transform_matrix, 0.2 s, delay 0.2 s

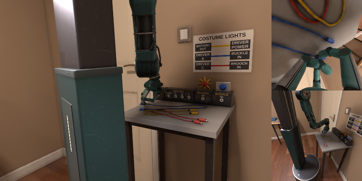R 289 314 13, -34 24 -91, -74 52 42, 23, tips 0 29 104, 12 7 133, -15 8 137. Base. Camera -265 -487 273, 52 84 -18, 84 -54 -5
matrix: -0.573 -0.745 -0.342 0.289 -0.820 0.520 0.241 0.314 -0.002 0.418 -0.908 0.013; gripper: 0.023; thumb: 0.000 0.029 0.104; index: 0.012 0.007 0.133; middle: -0.015 0.008 0.137
base: 0.000 0.000 0.000

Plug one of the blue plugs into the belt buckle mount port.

matrix: -0.885 -0.421 -0.199 0.342 -0.465 0.804 0.369 0.249 0.004 0.419 -0.908 0.038; gripper: 0.008; thumb: 0.000 0.029 0.105; index: 0.005 0.003 0.129; middle: -0.003 0.002 0.128
